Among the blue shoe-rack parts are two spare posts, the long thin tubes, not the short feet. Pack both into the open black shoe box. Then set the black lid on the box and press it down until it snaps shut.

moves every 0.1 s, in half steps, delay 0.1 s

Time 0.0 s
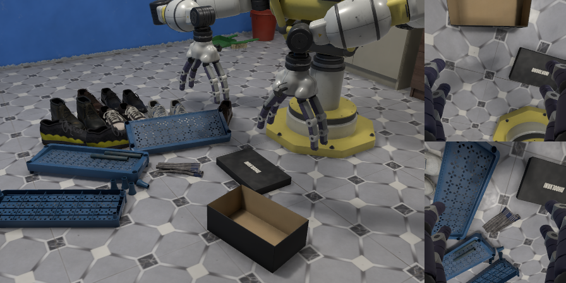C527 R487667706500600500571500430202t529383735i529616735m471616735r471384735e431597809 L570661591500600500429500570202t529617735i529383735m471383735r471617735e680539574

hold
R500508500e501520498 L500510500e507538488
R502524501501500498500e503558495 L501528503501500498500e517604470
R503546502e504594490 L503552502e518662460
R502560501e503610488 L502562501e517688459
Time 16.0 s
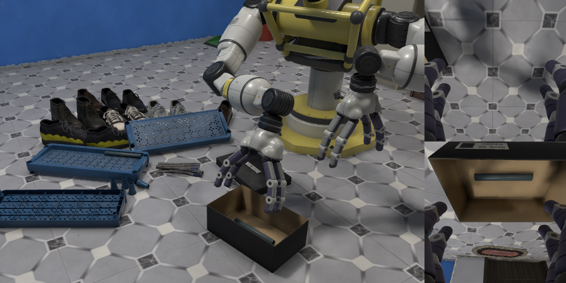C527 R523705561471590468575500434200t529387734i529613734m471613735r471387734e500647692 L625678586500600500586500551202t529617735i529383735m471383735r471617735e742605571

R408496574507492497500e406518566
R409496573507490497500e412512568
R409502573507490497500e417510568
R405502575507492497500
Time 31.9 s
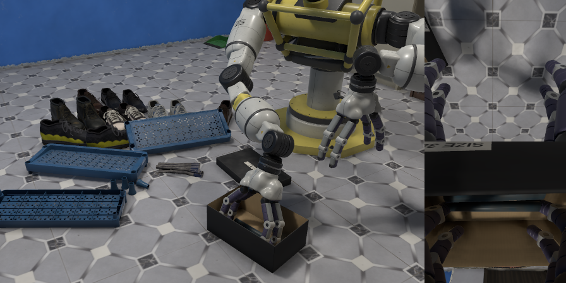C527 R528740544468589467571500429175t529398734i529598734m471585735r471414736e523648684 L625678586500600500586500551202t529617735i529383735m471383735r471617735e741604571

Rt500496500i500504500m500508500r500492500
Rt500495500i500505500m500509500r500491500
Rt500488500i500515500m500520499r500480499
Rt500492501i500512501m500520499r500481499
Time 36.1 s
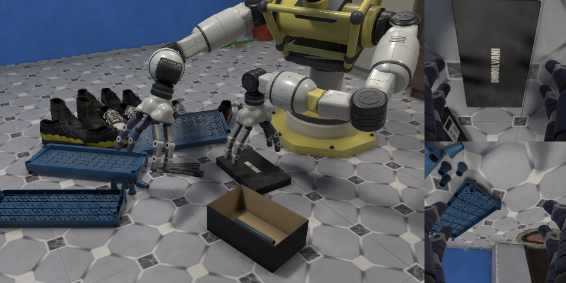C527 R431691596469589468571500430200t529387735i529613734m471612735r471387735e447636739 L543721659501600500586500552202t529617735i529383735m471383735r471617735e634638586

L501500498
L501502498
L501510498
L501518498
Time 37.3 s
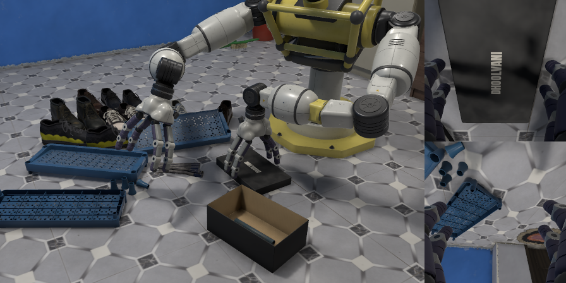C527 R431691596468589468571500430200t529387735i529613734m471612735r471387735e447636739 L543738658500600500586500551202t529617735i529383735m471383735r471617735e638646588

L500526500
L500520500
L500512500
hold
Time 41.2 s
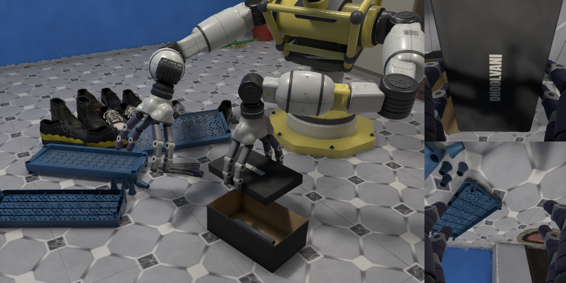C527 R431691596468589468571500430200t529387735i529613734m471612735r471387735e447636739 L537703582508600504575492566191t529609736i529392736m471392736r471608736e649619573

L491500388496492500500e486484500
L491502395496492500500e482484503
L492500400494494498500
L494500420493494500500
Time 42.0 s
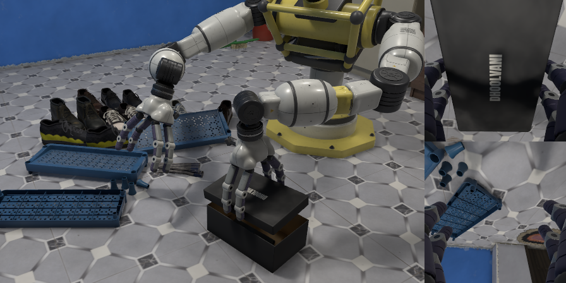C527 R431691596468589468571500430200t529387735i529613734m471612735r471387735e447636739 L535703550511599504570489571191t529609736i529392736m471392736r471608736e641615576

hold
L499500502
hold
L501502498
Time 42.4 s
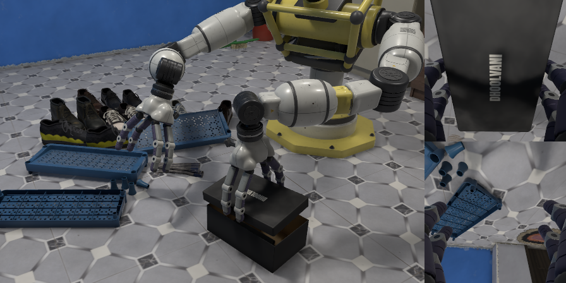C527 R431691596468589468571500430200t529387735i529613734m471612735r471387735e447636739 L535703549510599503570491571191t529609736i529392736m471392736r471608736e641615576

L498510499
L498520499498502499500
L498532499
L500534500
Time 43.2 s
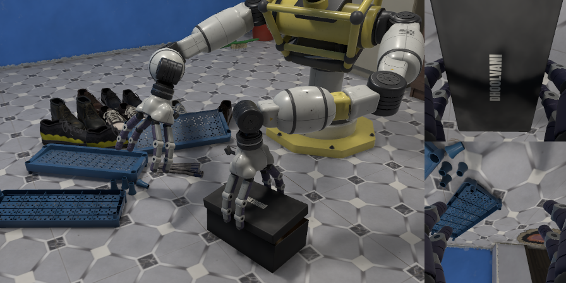C527 R431691596468589468571500430200t529387735i529613734m471612735r471387735e447636739 L536711549510599501570492571191t529609736i529392736m471392736r471608736e642620576

L515502498
L514504500501500503500
L509508501501500506500
L506510502500500507500
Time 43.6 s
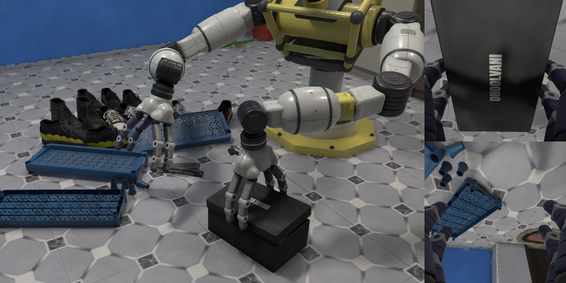C527 R431691596468589468571500430200t529387735i529613734m471612735r471387735e447636739 L539712549508600501570494571191t529609736i529392736m471392736r471608736e647620574

L504510500500500507500
L506510502498500506500
L507514500497500508500
L507516500497500508500
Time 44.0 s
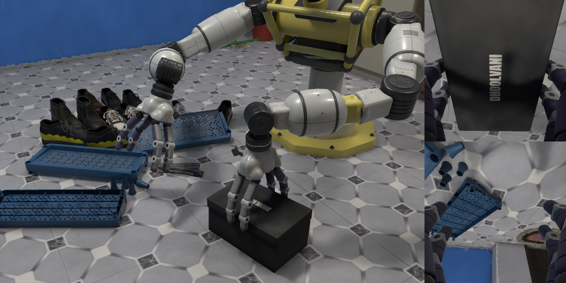C527 R431691596468589468571500430200t529387735i529613734m471612735r471387735e447636739 L539713549504600500570497571192t529609736i529391736m471391736r471609736e653621572

L504520500
L503516499500500504500
L500514500t500490502i500519504m500519504r500482504
L500518500500500500500
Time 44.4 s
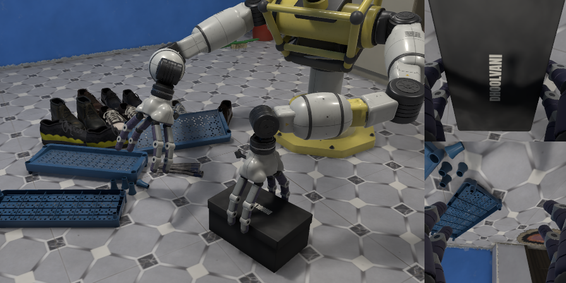C527 R431690596468589468571500430200t529387735i529613734m471612735r471387735e447636739 L540717549500600499570501571194t529611736i529390736m471391736r471610736e656624572

L499520502
L500514500
hold
L500502500
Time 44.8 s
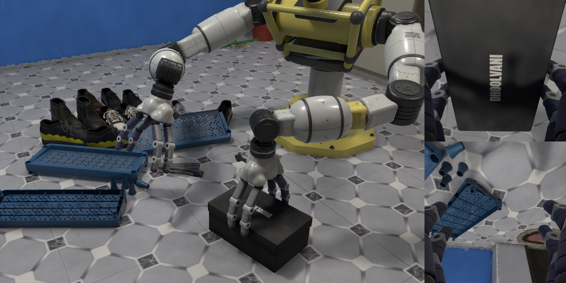C527 R431691596468589468571500430200t529387735i529613734m471612735r471387735e447636739 L540720549500600499571500571195t529611735i529391735m471391735r471611735e655625572

hold
hold
Lt500492503i500513504m500513504r500485504
Lt500497501i500504502m500504502r500495502
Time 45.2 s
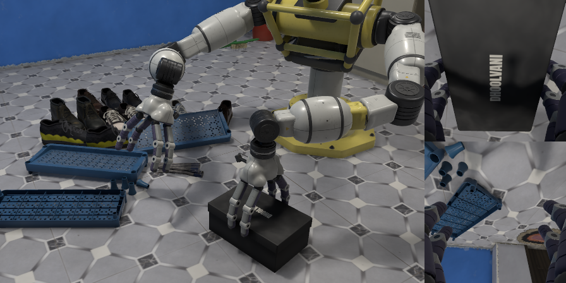C527 R431691596468589468571500430200t529387735i529613734m471612735r471387735e447636739 L540720549500600499571500571195t529611735i529391735m471391735r471611735e655626572

Lt500501500i500499500m500499500r500501500
Lt500503500i500498500m500498500r500503500
Lt500504500i500497500m500497500r500503500
Lt500503500
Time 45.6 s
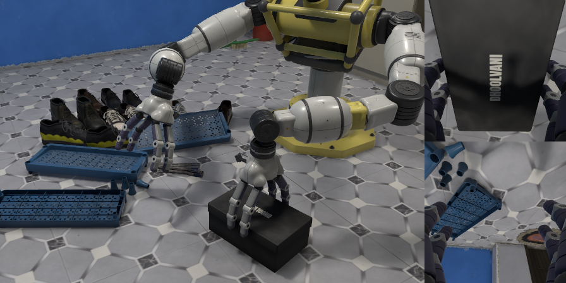C527 R431691596468589468571500430200t529387735i529613734m471612735r471387735e447636739 L540720549500600499571500571202t529615735i529387735m471387735r471614735e655626572

Lt500502500i500498500m500498500r500501500
Li500498500m500498500r500501500
Lr500501500
L500492500r500501500
L500482500
L500466500
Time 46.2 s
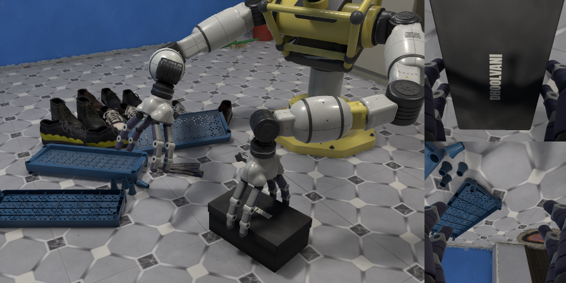C527 R431691596468589468571500430200t529387735i529613734m471612735r471387735e447636739 L540718549500600499571501571202t529617735i529384735m471384735r471617735e656625572

L500458500i500499500e503474492
L500464500m500499500
L500474500t500494500i500506500m500505500r500494500
Lt500488500i500512500m500512500r500488500
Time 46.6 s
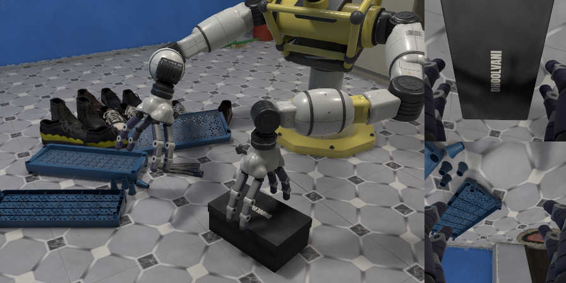C527 R431691596468589468571500430200t529387735i529613734m471612735r471387735e447636739 L540711549500600499571501571202t529615735i529385735m471385735r471615735e656621571

Lt500489499r500489499
Lt500492499i500510499m500509499r500489499
L501502498t500494500i500510499m500510499r500489500
L501506498t500494500i500511499m500510499r500487500
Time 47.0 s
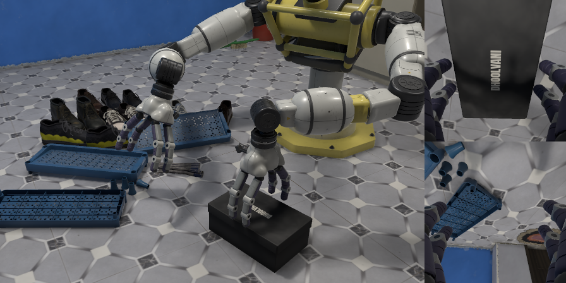C527 R431691596468589468571500430200t529387735i529613734m471612735r471387735e447636739 L540711549500600499571500571172t529600735i529403735m471403735r471597734e656621571

L500512500t500493500i500511500m500511500r500489500
L500518500t500493500i500506500m500505500r500495500
L500518500t500492500i500505500m500505500r500497500
L500518500t500503500m500502500r500497500
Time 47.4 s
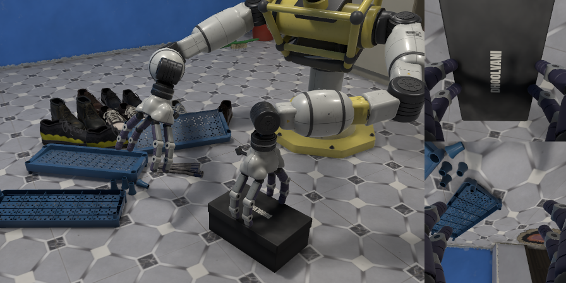C527 R431691596468589468571500430200t529387735i529613734m471612735r471387735e447636739 L540713549500600499571501571157t529593735i529410734m471410734r471589734e656622571

L500526500t500498501i500510501m500510501r500490501
L502530501t500492501i500517501m500518501r500482501
L503532502t500486501i500521501m500522501r500477501
L503534502t500485501i500518501m500521501r500479502
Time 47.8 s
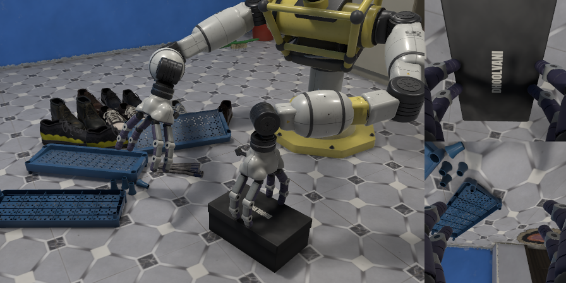C527 R431691596468589468571500430200t529387735i529613734m471612735r471387735e447636739 L540714549500600499570501571147t529591735i529419734m471419735r471584734e655622572

Lt500488501i500509501m500509501r500488502
Lt500502499i500490500m500489500r500506501
Lt500504499i500488500m500486500
Lt500505499i500486500m500484500r500508501
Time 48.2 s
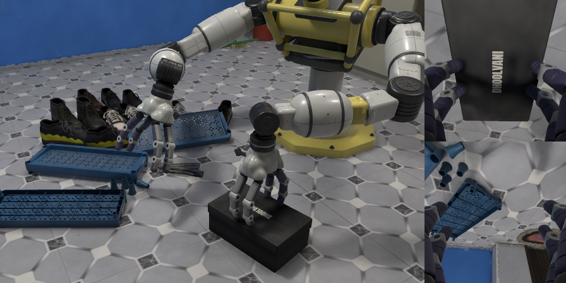C527 R431691597468589468571500430200t529387735i529613734m471612735r471387735e447636739 L539714548500600499570501571142t529588734i529420734m471414735r471583734e655622572

L505534503t500501500i500485500m500487499r500509501
Li500484500m500491499r500510500
Li500483499r500512500
R500504500 L500504500i500482499r500513500
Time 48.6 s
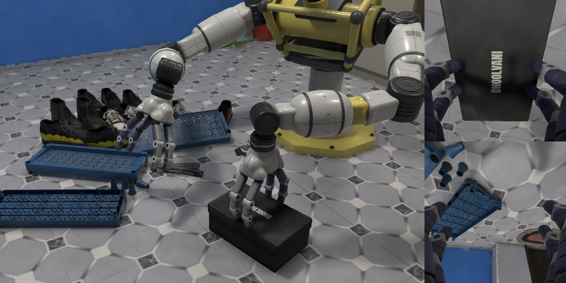C527 R431691597468589468571500430200t529387735i529613734m471612735r471387735e447636739 L540714549500600499571500571150t529588735i529412735m471412735r471582735e655623572

Li500484499r500515500
Li500489499m500494499r500508500
Li500492499m500498499r500506500
Lm500499499
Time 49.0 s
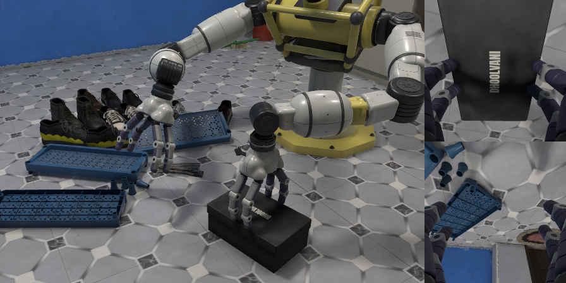C527 R431691597468589468571500430200t529387735i529613734m471612735r471387735e446636739 L540714549501600500571500571153t529588735i529409735m471407734r471589735e655623572

Li500493499m500504500r500505499
L500506500m500505501
L500510500i500494499
L500516500i500495499
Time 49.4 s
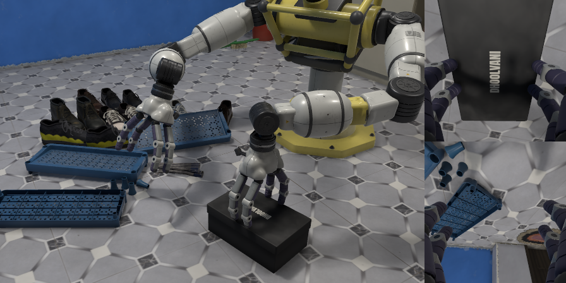C527 R431691596468589468571500430200t529387735i529613734m471612735r471387735e447636739 L539714549500600499571500571153t529588735i529409735m471412735r471590735e655623572

L500524500i500495499r500504499
L502530501i500495499r500503499
L503534502502500501500i500495499r500502499
L503538502r500501500
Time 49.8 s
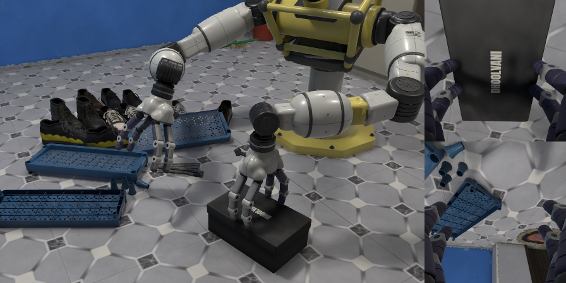C527 R431691597468589468571500430200t529387735i529613734m471612735r471387735e447636739 L539714548500600499571501571151t529588734i529411734m471413734r471592733e655623572

Lr500499500
Lr500498501
Li500495499
Li500495500r500497502
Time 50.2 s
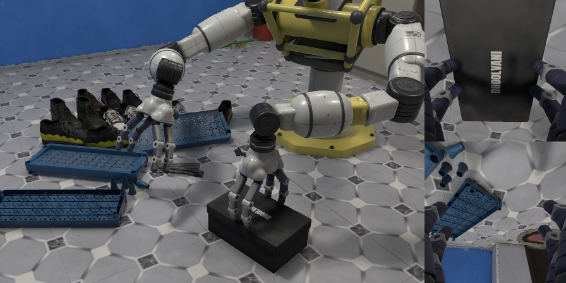C527 R431691597468589468571500430200t529387735i529613734m471612735r471387735e447637739 L539714548500600499571501571152t529588734i529411734m471413734r471592733e655623572

L505536503r500496502
L503530502i500496500r500495502
L503522502r500494502
L502508501t500499500
L500498500t500509500i500488500m500490500r500503502
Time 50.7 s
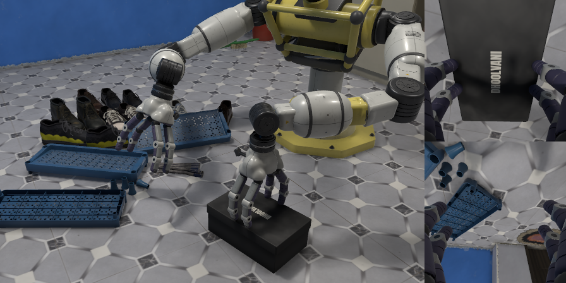C527 R431692597468589468571500430200t529387735i529613734m471612735r471387735e447637739 L539714548500600499571500571152t529588735i529410734m471412734r471591734e655623572

L498490499t500515500i500480499m500482500r500512502
L497488498t500508500i500485499m500489500r500509501
L497492501t500510501i500487500m500486500r500518499
Lt500515500i500488500m500485499r500518498
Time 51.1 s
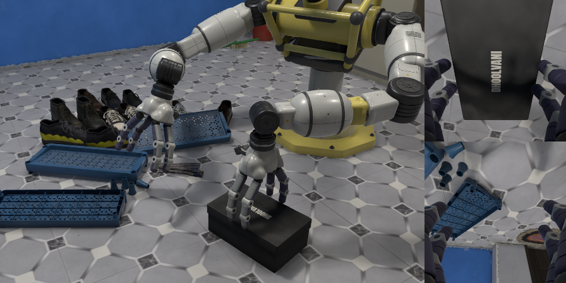C527 R431691596468589468571500430200t529387735i529613734m471612735r471387735e447636739 L539712548500600500571500571184t529601735i529392734m471395735r471602736e655622572

Lt500514500i500491501m500488500
Lt500509499
hold
Li500501500
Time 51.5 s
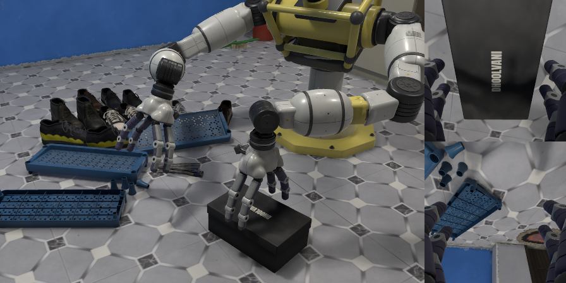C527 R431691596468589468571500430200t529387735i529613734m471612735r471387735e447636739 L539712548500600500571500571202t529616735i529382734m471383734r471617734e655622572

L502504501
L502506501
L500510500
L500518500e497500501
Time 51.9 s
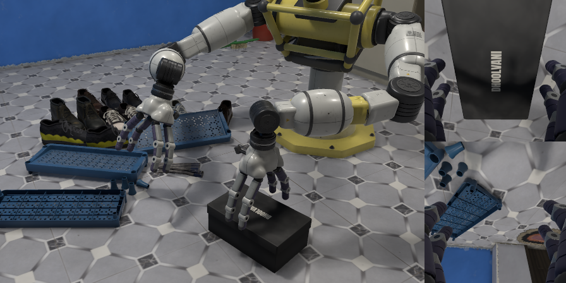C527 R431691596468589468571500430200t529387735i529613734m471612735r471387735e447636739 L539712548500600500571500571202t529617734i529383734m471383735r471617734e655623572

L500526500
L500530500
L500532500
L502530501
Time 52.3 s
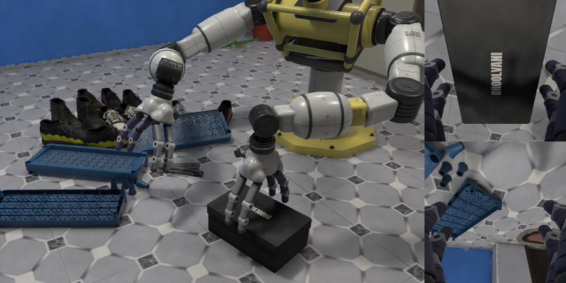C527 R431691596468589468571500430200t529387735i529613734m471612735r471387735e447636739 L539717548500600500571500571202t529617734i529383734m471383735r471617734e654624572

L502526501
L500518500
L500510500
hold
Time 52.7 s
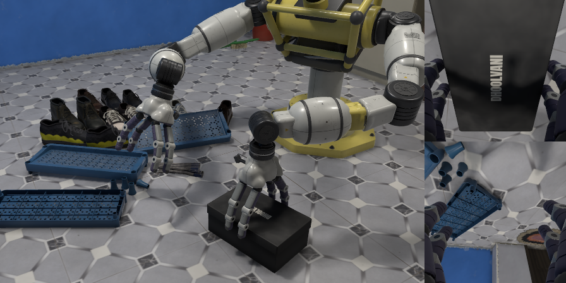C527 R431691596468589468571500430200t529387735i529613734m471612735r471387735e447636739 L539721548500600500571500571202t529617734i529383734m471383735r471617734e654626573

Lt500497500i500503500m500502500r500497500
Lt500487500i500512500m500512500r500487500
Li500512500r500491501
Lt500495500i500501500m500506500r500499500
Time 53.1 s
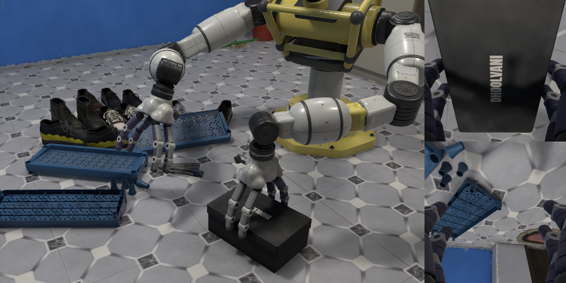C527 R431691596468589468571500430200t529387735i529613734m471612735r471387735e447636739 L539722549500600500571500571196t529610734i529389734m471389734r471611734e654626573

Lt500498503i500508504m500506504r500492504
Lt500493504i500517506m500513505r500483505
Lt500488504i500522506m500519506r500479505
L500500500
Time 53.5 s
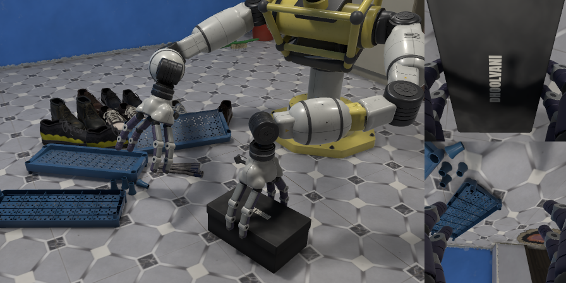C527 R431691597468589468571500430200t529387735i529613734m471612735r471387735e447636739 L539721548500600500571500571195t529610735i529390735m471390735r471610735e654626573

L500496500r500480505
L500492500
L500486500
L500486500
L500490500
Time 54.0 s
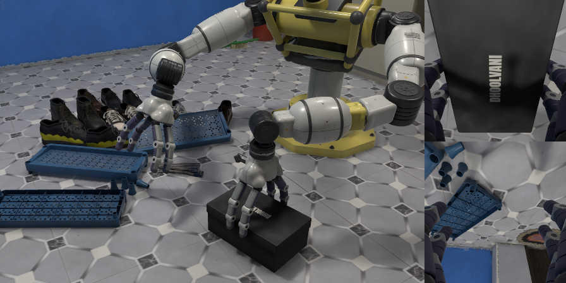C527 R431691596468589468571500430200t529387735i529613734m471612735r471387735e447636739 L539720548500600500571500571195t529610735i529390735m471390735r471610735e655625573

L500494500
hold
hold
hold
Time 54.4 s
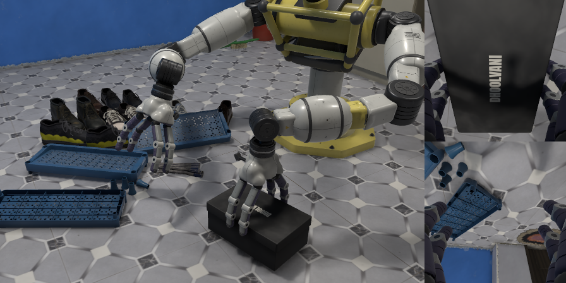C527 R431691596468589468571500430200t529387735i529613734m471612735r471387735e447636739 L539718548500600500571500571195t529610735i529390735m471390735r471610735e655625572

L500504500
L500506500
L500510500
L500510500
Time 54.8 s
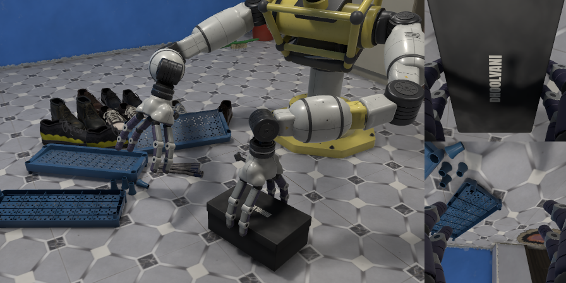C527 R431691596468589468571500430200t529387735i529613734m471612735r471387735e447637739 L539719548500600500571500571195t529610735i529390735m471390735r471610735e654626573

L500510500
L500508500t500492502i500515504m500514504r500485504
Lt500497501i500505502m500505502r500495502
L500502500t500501500i500499500m500499500r500501500
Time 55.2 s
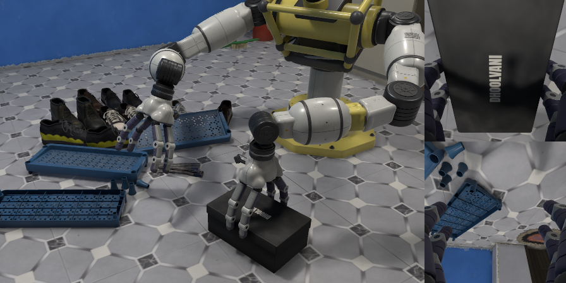C527 R431691596468589468571500430200t529387735i529613734m471612735r471387735e447636739 L539721548500600500571500571198t529612735i529388735m471388735r471612735e654627573

Lt500503500i500497500m500497500r500503500
Lt500504500i500496500m500497500r500504500
hold
Lt500502500m500499500r500502500
Lt500501500i500499500m500499500
L500498500t500501500m500498500
L500492500
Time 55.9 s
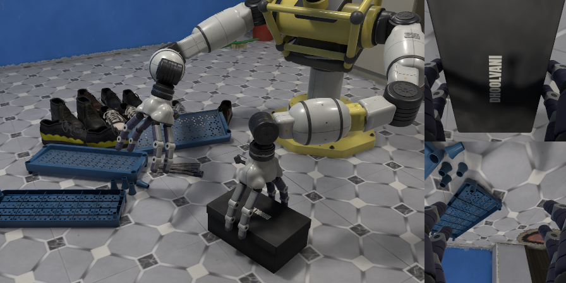C527 R431691596468589468571500430200t529387735i529613734m471612735r471387735e447637739 L539722548500600500571500571202t529616735i529383734m471384735r471616734e654627573

L500480500
L500462500e503476492
L502444501
L508432505
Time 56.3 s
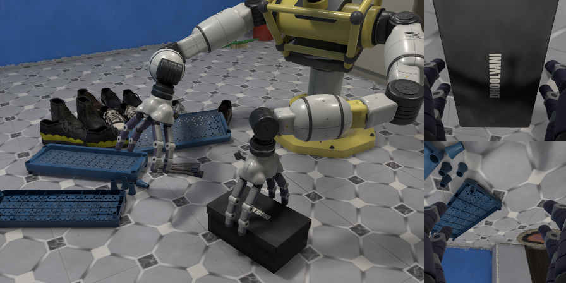C527 R431691596468589468571500430200t529387735i529613734m471612735r471387735e447637739 L539715548499600499571501571202t529617735i529383734m471383735r471616734e655623572

L515428514
L524424522
L533422530e534464484
L533426530
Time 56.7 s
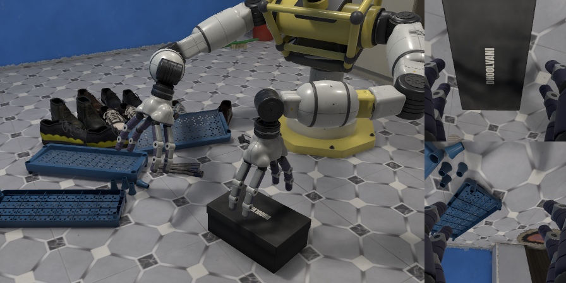C527 R431692597468589468571500430200t529387735i529613734m471612735r471387735e447637739 L544699553499600499570502571202t529617735i529383734m471383735r471616734e662617568

L527440524
L520462517
L514480511
L506490506
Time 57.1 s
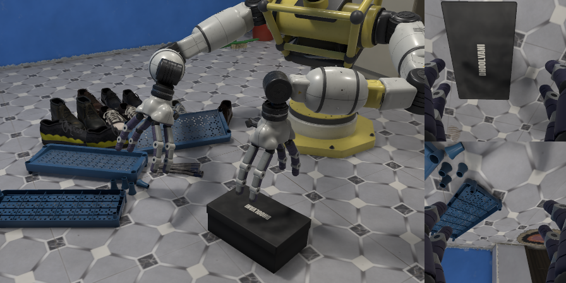C527 R431692597468589468571500430200t529387735i529613734m471612735r471387735e447637739 L548690556499600499571502571202t529617735i529383734m471383735r471616734e667613566

hold
hold
L500500500
hold
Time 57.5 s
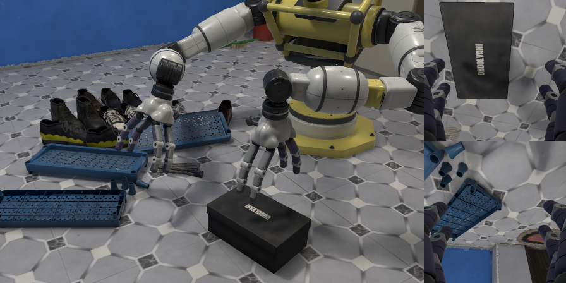C527 R431692597468589468571500430200t529387735i529613734m471612735r471387735e447636739 L548689557500600500571500571202t529617735i529383734m471383735r471616734e666613567

hold
hold
hold
hold
